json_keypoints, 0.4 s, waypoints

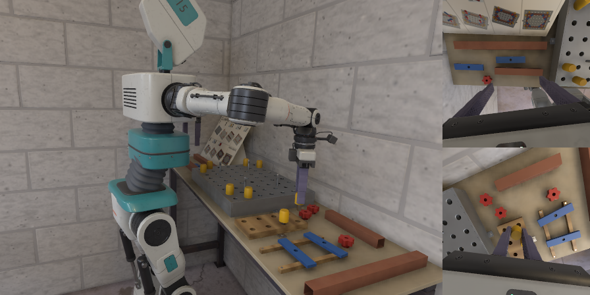R 338 -480 98, 0 0 -100, -64 -77 0, 29. L 329 280 158, 0 0 -100, 0 -100 0, 128. Base. Camera -353 -1058 424, 54 82 -19, 84 -54 3
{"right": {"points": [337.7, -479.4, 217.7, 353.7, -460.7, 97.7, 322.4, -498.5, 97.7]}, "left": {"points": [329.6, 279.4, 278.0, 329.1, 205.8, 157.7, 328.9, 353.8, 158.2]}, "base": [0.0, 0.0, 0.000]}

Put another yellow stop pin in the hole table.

{"right": {"points": [449.5, -370.4, 235.4, 456.0, -362.9, 115.4, 443.2, -378.3, 115.4]}, "left": {"points": [329.8, 279.2, 277.8, 329.3, 205.6, 157.6, 329.1, 353.6, 158.1]}}
